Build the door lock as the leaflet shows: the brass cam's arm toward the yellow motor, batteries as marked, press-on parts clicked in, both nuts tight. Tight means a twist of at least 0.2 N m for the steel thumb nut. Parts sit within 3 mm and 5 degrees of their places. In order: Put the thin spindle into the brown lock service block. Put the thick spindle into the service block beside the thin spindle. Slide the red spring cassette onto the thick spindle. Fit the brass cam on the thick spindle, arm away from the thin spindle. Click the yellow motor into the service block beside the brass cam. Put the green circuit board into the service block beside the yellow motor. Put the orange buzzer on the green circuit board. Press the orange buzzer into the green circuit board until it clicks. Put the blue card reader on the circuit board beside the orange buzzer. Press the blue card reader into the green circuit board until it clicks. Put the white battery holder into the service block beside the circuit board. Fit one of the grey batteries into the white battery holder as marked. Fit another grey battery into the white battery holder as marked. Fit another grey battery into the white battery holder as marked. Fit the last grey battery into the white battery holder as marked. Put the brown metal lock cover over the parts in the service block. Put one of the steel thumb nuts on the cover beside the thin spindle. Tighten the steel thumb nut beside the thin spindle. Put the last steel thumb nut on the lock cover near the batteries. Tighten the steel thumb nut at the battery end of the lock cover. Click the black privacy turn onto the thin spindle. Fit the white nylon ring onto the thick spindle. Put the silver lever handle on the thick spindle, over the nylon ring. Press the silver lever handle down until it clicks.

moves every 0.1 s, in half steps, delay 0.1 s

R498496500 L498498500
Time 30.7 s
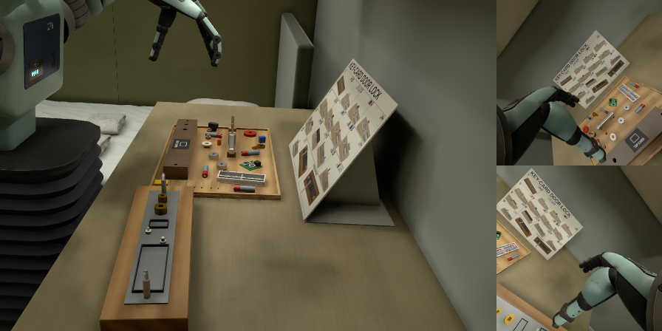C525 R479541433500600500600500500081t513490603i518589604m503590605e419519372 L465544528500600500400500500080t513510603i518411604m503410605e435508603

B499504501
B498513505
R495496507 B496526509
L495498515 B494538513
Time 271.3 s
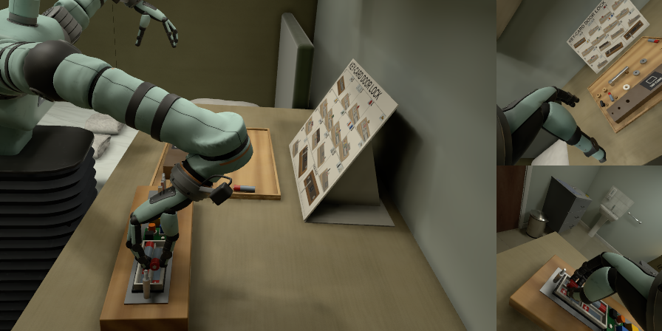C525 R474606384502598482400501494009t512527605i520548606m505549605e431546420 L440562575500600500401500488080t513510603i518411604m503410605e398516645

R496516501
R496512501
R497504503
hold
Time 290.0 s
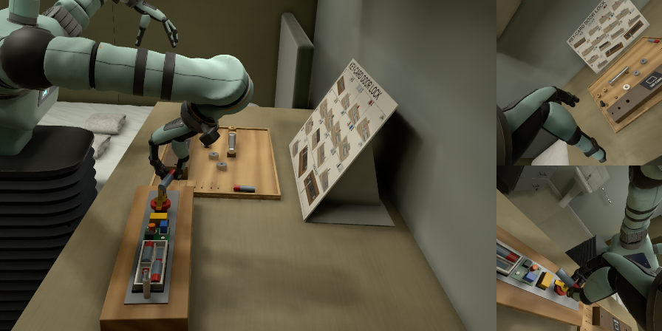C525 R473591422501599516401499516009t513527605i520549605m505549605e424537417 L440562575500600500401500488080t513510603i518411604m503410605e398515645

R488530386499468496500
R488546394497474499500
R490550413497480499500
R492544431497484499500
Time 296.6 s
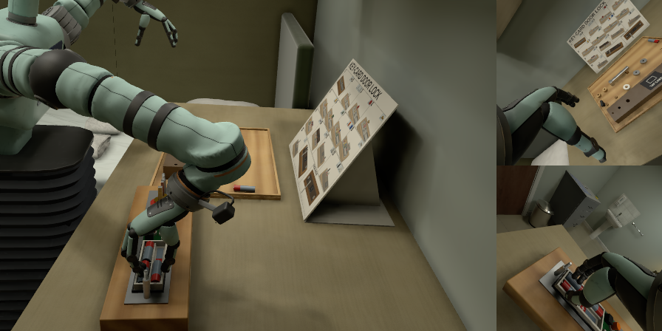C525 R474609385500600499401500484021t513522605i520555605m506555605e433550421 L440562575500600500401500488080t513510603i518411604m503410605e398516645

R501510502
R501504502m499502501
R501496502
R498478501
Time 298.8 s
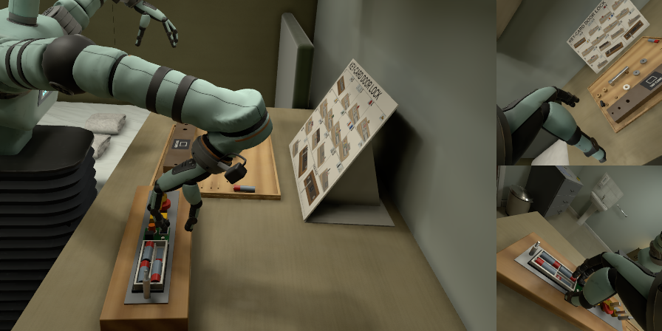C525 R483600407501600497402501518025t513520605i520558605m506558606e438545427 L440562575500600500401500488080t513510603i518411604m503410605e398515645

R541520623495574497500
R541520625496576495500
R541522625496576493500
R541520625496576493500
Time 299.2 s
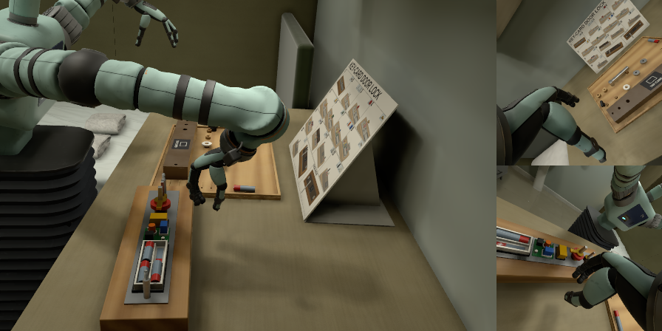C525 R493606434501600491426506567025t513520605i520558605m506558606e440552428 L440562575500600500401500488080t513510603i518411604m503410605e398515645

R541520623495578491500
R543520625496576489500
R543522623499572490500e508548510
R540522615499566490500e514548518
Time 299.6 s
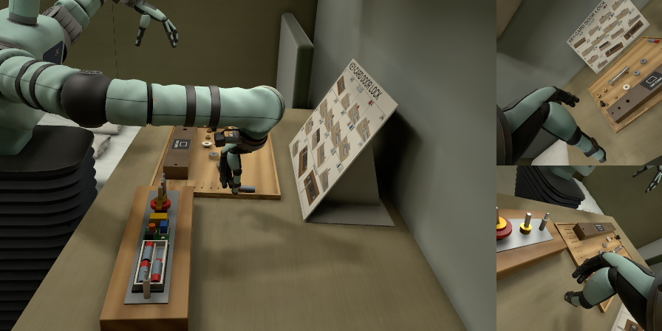C525 R502611461500599486474513596025t513520605i520558605m506558606e441561428 L440562575500600500401500488080t513510603i518411604m503410605e398515645

R535524600500550494500
R529526583501534496500
R521520556501520497500
R511512534501512497500
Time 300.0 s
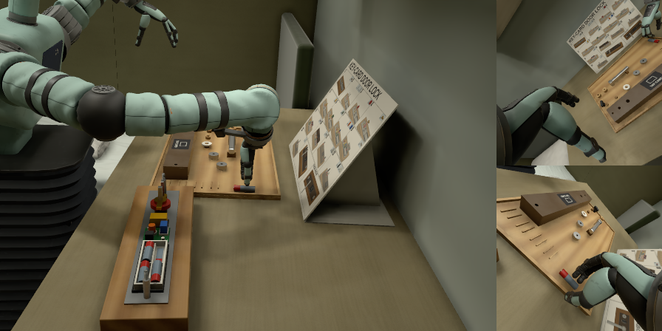C525 R509616479498599485501515599025t513520605i520558605m506558606e445567435 L440562575500600500401500488080t513510603i518411604m503410605e398515644

R504504518
R499500504501502497500
hold
R498496501
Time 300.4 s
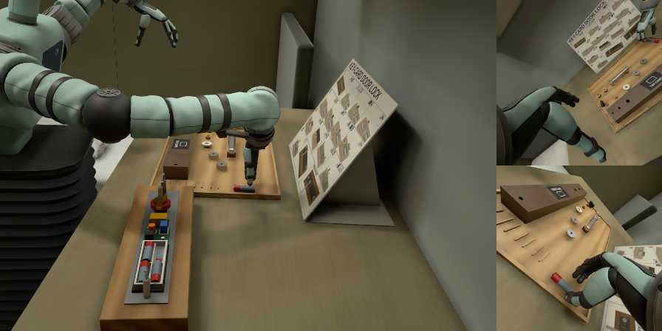C525 R510617481499599486504514599025t513520605i520558605m506558606e445568435 L440562575500600500401500488080t513510603i518411604m503410605e398515645

hold
hold
hold
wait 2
R497510499
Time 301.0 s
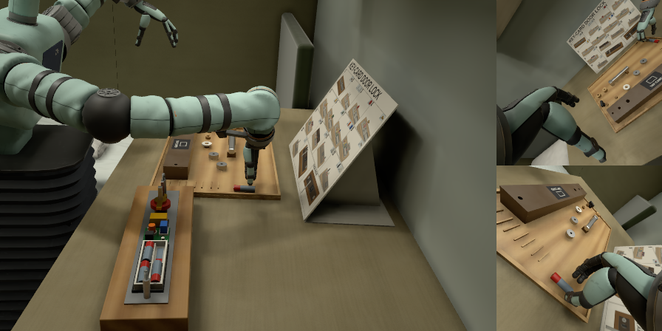C525 R510617481499599486504514599025t513520605i520558605m506558606e445568435 L440562575500600500401500488080t513510603i518411604m503410605e398515645

R497524497500498500500
R497522499
R496514501
R496506501
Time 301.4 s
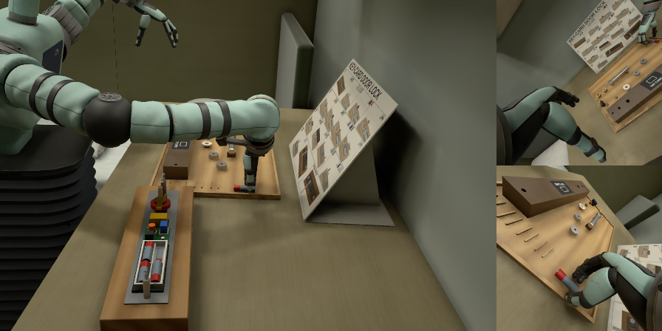C525 R510622480499599486503514599025t513520605i520558605m506558606e445571436 L440562575500600500401500488080t513510603i518411604m503410605e398515645

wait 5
Rt501501500
hold
hold
Rt500506500i500495500m500494500
hold
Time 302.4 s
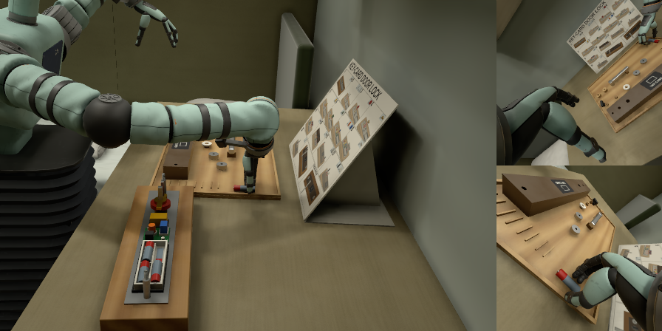C525 R510622480499599486503514599025t512520605i520558605m506557606e445571436 L440562575500600500401500488080t513510603i518411604m503410605e398515645

Ri500495500m500494500
R498500501t500507500i500495500m500494500
Ri500495500m500494499
Rt500508499i500495500m500494499
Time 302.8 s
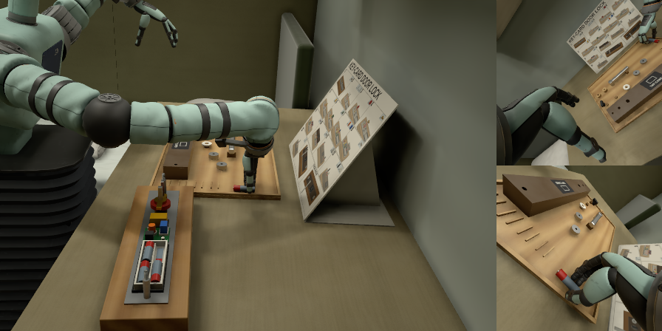C525 R510622480499599486503514599015t512523605i520551605m506549606e445571436 L440562575500600500401500488080t513510603i518411604m503410605e398515644

R498502501500500500500t500510499i500495500m500494500
Rt500505499i500495500m500499500
Rt500507498i499498499m499499499
Rt501512496i499497498m499497497
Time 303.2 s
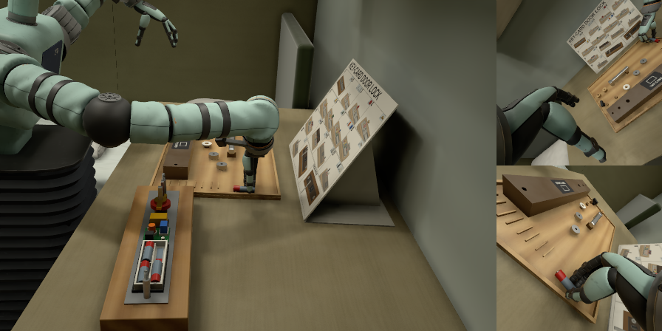C525 R510622480499599485503515599010t512524606i521547606m506546606e445571436 L440562575500600500401500488080t513510603i518411604m503410605e398515645

hold
Rt501513497m500496499
Rt501512497
hold
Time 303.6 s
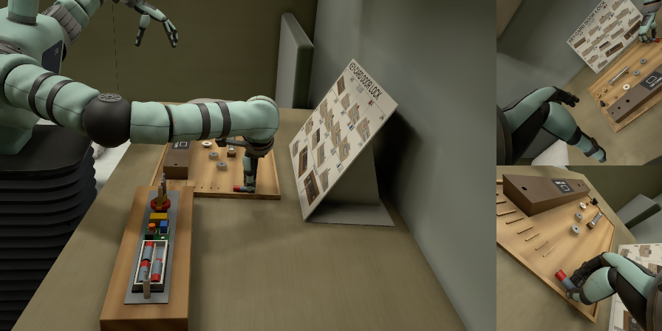C525 R510622480499599485503515599008t512526605i520547605m505546605e445571436 L440562575500600500401500488080t513510603i518411604m503410605e398515645

hold
Rt501511497
hold
hold
Rt500511497
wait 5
R498486501
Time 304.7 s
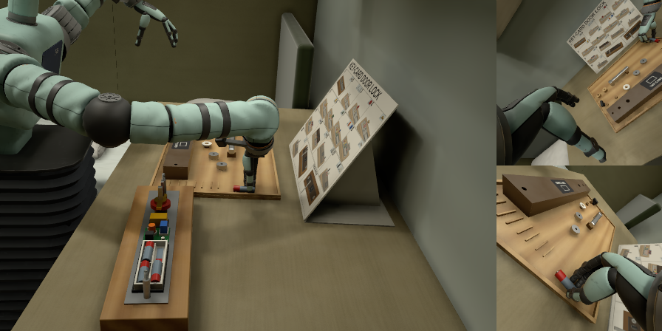C525 R510622480499599486503514599008t512526605i520547605m506546606e445571436 L440562575500600500401500488080t513510603i518411604m503410605e398515645

R498472501
R496468501t501507498
R496470501t501503499
R496478501
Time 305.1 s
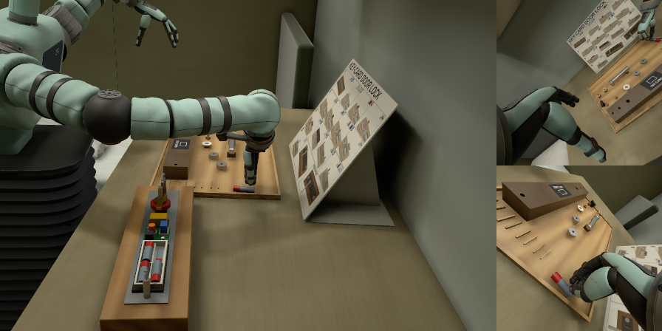C525 R510617480499599486503514599000t513535603i520544604m505543604e445568435 L440562575500600500401500488080t513510603i518411604m503410605e398515645

hold
hold
hold
hold
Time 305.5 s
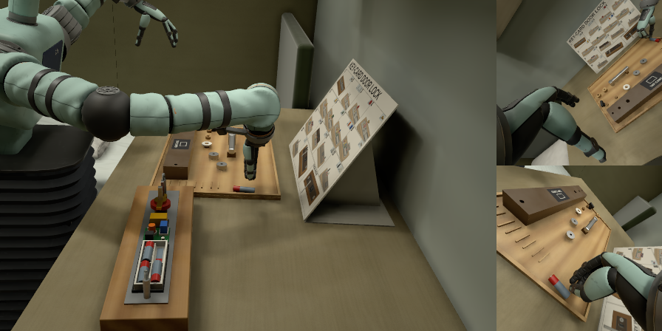C525 R510616481499599486503514599000t513535603i520544604m505543604e445567435 L440562575500600500401500488080t513510603i518411604m503410605e398515645

hold
R497496499
hold
hold
hold
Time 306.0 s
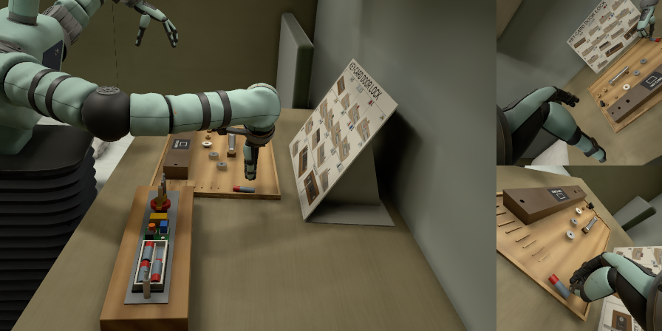C525 R510616480499599486503514599000t513535603i520544604m505543604e445567435 L440562575500600500401500488080t513510603i518411604m503410605e398515645

hold
hold
hold
R497498499
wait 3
R497496497508506499500t500491502i500509501m500510501
R497496492516510499500t500486502i500514501m500515501
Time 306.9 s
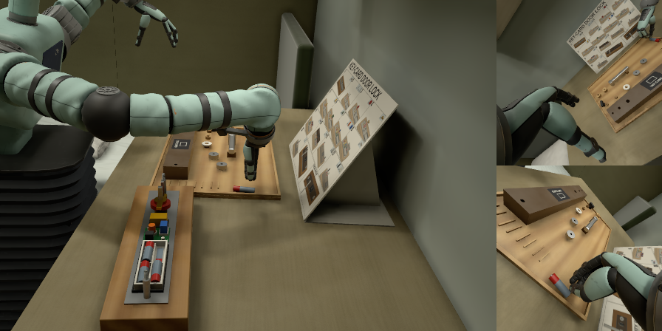C525 R510616480499599487504513599000t513535603i520545604m505543605e445568434 L440562575500600500401500488080t513510603i518411604m503410605e398515645

R499502490518510498500i500512501
R499510490516510499500
R498508494510506499500m500503500
hold
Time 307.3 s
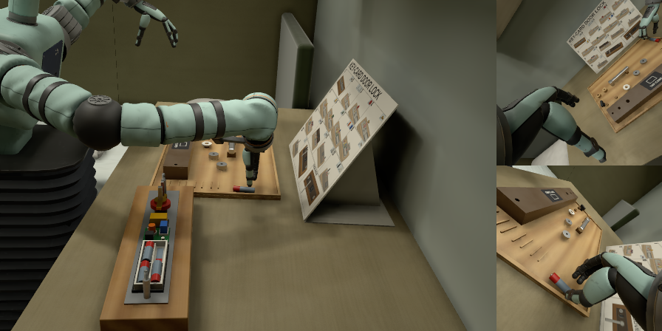C525 R510618478499600499511501599023t513522605i520558605m505557605e442572431 L440562575500600500401500488080t513510603i518411604m503410605e398515645

hold
R497496503
hold
hold
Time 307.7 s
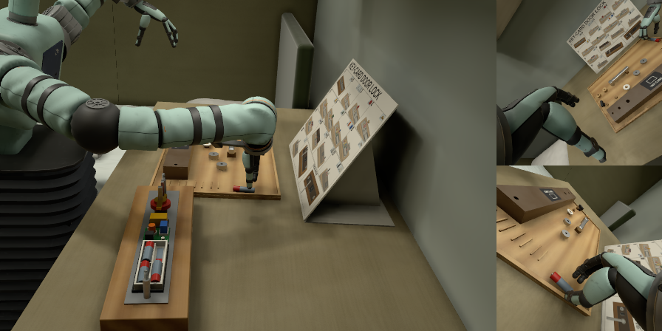C525 R510618478500600500512500599024t513521605i520558605m505558605e442572431 L440562575500600500401500488080t513510603i518411604m503410605e398515645

hold
R496506501
R495516504
R496516506
R497512505
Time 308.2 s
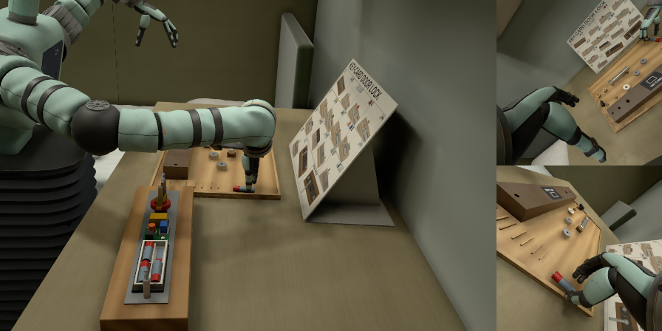C525 R510620479500600500512500599024t513521605i520558605m505558605e442573431 L440562575500600500401500488080t513510603i518411604m503410605e398515645

R499506509
R498500513
R499498517
R499498517t500503499
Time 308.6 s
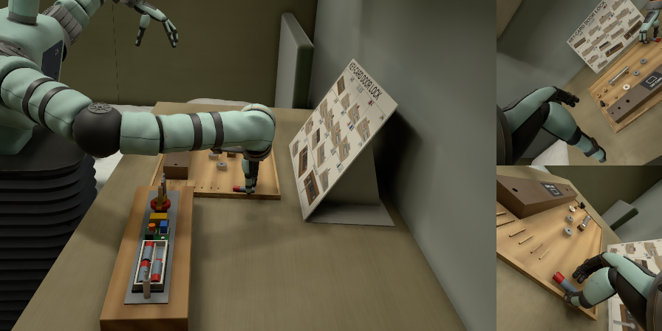C525 R510622481500600500512500599029t513517605i520558605m505558605e442574432 L440562575500600500401500488080t513510603i518411604m503410605e398515644

R498502513
R499506509t500509499
Rt500511498
Rt500513498
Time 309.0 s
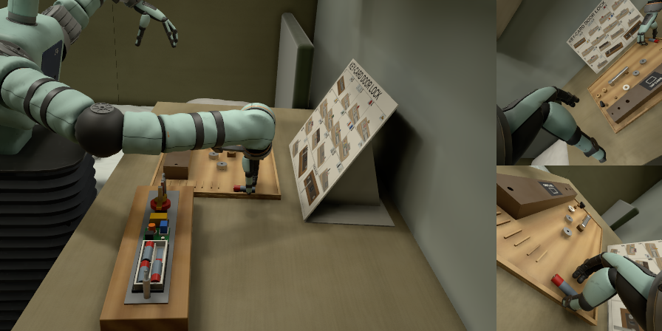C525 R510622482500600499512501599033t512512605i520558605m505558605e443574433 L440562575500600500401500488080t513510603i518411604m503410605e398515644

R499504503502498499500t501515498
Rt501516498
R497504505t501517497
Rt501518497
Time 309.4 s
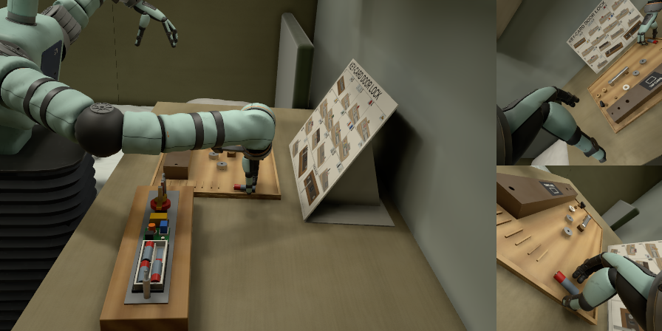C525 R510622482500600499511501599032t512514605i520558605m505558605e443574433 L440562574500600500401500488080t513510603i518411604m503410605e398515644

Rt501519497
Rt501520497
Rt502519496
Rt502518496
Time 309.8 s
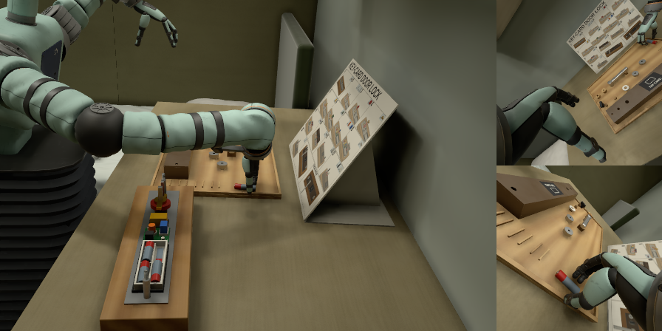C525 R510622482500600499511501599026t512519605i520558605m505558605e443574433 L440562574500600500401500488080t513510603i518411604m503410605e398515644

hold
hold
Rt503514496
Rt502507499i500497500m500497500
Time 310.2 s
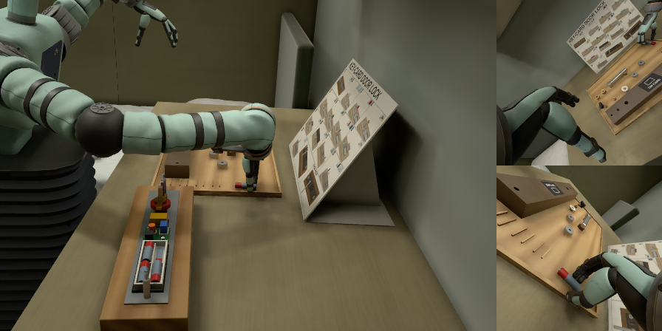C525 R510622482500600499511501599023t512523604i520558605m505558605e443574433 L440562574500600500401500488080t513510603i518411604m503410605e398515645

Rt501501500i500495500m500495500
Rt501499500i500495500m500495500
Rt501500500i500495500m500495500
Rt501501500i500495500m500494500
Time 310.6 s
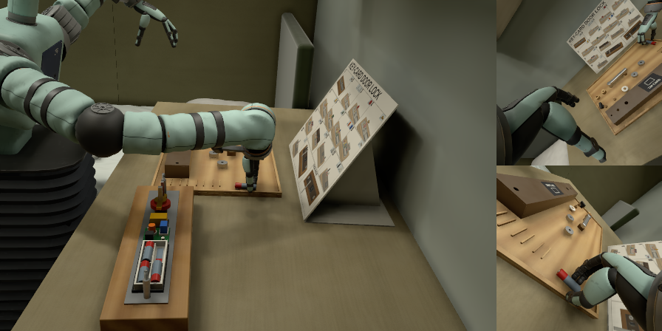C525 R510622483500600500511500599020t511520604i520553605m505553605e443574433 L440562575500600500401500488080t513510603i518411604m503410605e398515645

Rt501501500i500495500m500494500
Ri500495500m500494500
Ri500494500m500494500
Ri500494500m500494500
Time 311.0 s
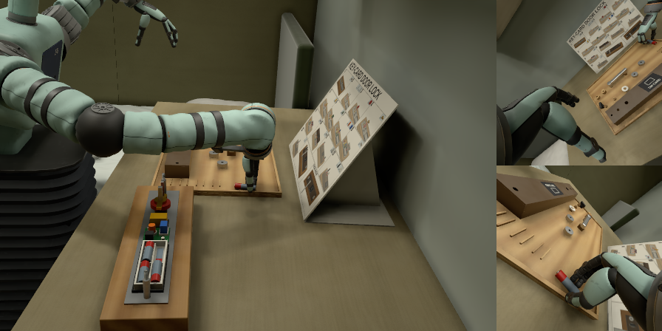C525 R510622483500600500511500599014t511520604i520547606m505546606e443574433 L440562575500600500401500488080t513510603i518411604m503410605e398515645

Rt502503500i500499499m500499499
Rt502508499i499498498m500498498
Rt502513497i499497497m499496496
Rt503515496i499496498m499495497
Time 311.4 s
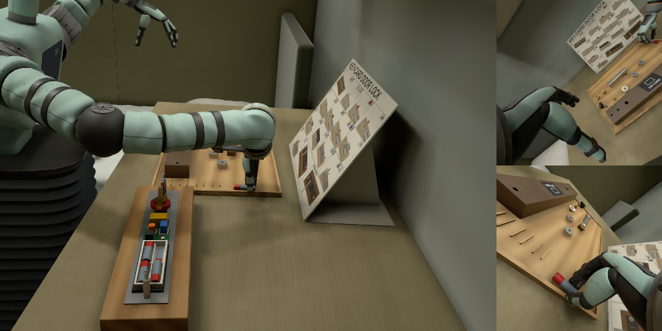C525 R510622483500600500511500599011t511520604i519543604m505544605e443574433 L440562575500600500401500488080t513510603i518411604m503410605e398515645

hold
hold
hold
Rt503508499
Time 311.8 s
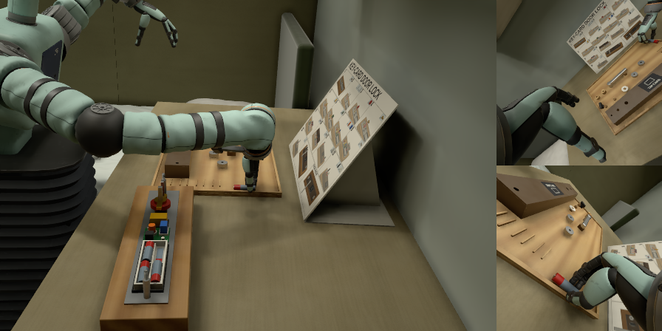C525 R510622483500600500511500599009t511521604i519543604m505543604e443574433 L440562575500600500401500488080t513510603i518411604m503410605e398515644

Rt504508499
Rt505508499
Rm500496498
Rt505509498
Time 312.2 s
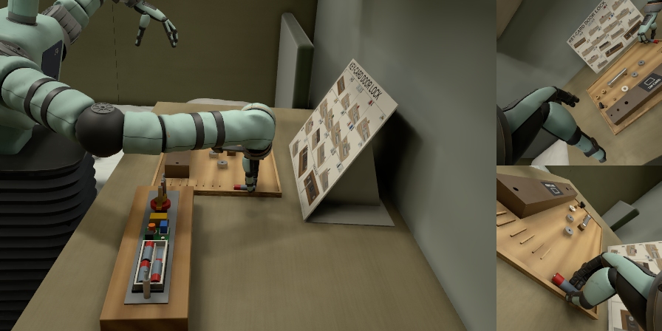C525 R511622483500600500511500599009t512521604i519542604m505543604e443574433 L440562575500600500401500488080t513510603i518411604m503410605e398515645

Rt505507499
hold
hold
hold
R496490499
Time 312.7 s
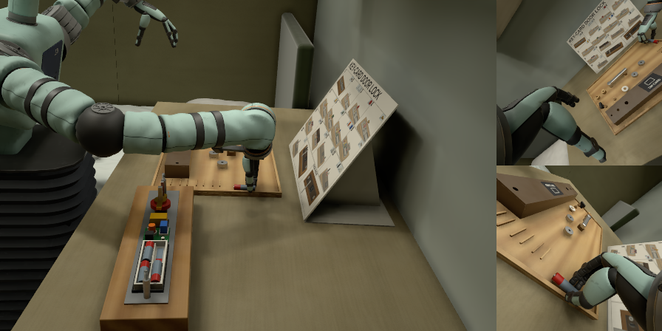C525 R511622483500600500511500599010t512520604i519542604m505543604e443574433 L440562575500600500401500488080t513510603i518411604m503410605e398515645

R496476499t505506499
R498468501t503506499i500499500m500498499
R498468501t499501500i500499500m500498499
R496478501t497500500
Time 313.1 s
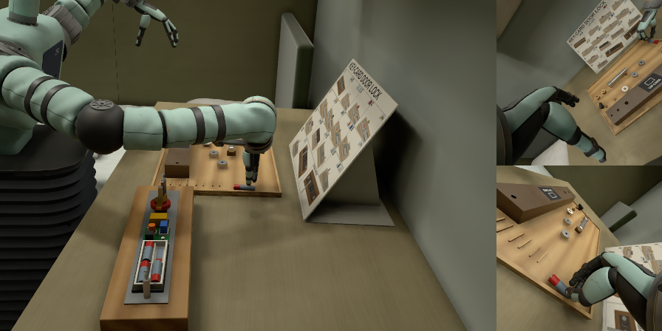C525 R511617483500600500511500599002t516526604i519540603m505540602e443572432 L440562575500600500401500488080t513510603i518411604m503410605e398515645

hold
hold
hold
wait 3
R482492497t499498501i501515502m501516503
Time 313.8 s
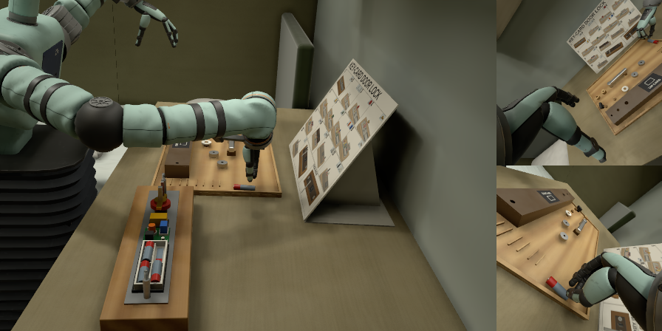C525 R510616483500600500511500599001t513526604i519540603m505538602e443571432 L440562575500600500401500488080t513510603i518411604m503410605e398515645

R468490494500498500500t499495501i501518502m501520503
R468500492
R473510494501498502500t500497500
R482508497
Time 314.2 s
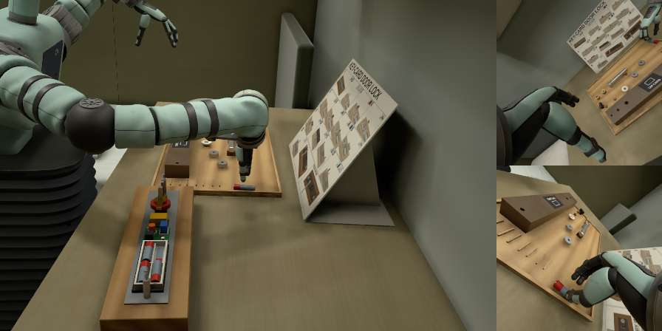C525 R505616481500600500510500600023t512522605i520556605m506557605e439572427 L440562575500600500401500488080t513510603i518411604m503410605e398515645

Ri500501500
R498498501
hold
hold
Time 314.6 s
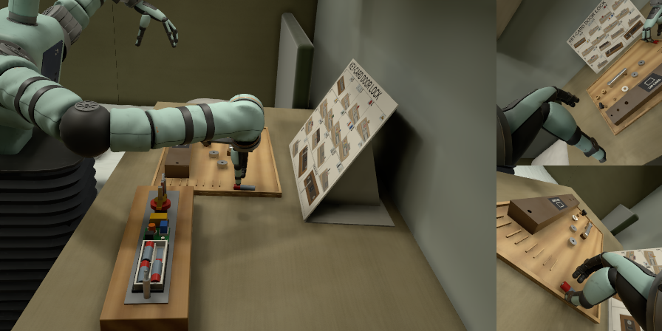C525 R504617481499600500509500600025t513521604i520558605m506558605e439572427 L440562575500600500401500488080t513510603i518411604m503410605e398515645

hold
hold
R497500499516500499500
R497504497531500498500
R496506495539500498500
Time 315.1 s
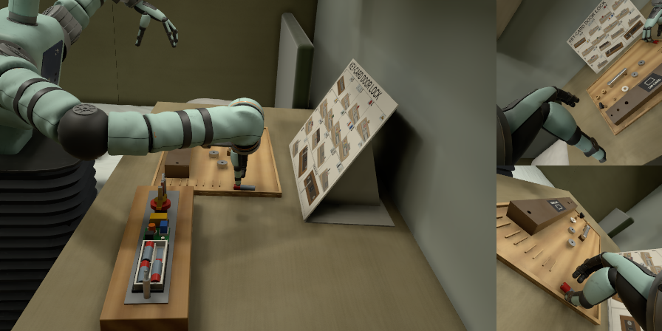C525 R504618481500599512509488599025t513521604i520558605m506558605e437575425 L440562575500600500401500488080t513510603i518411604m503410605e398515645

R496506495540498499500
R499514498525498500500
R498520501510500499500
R496516501
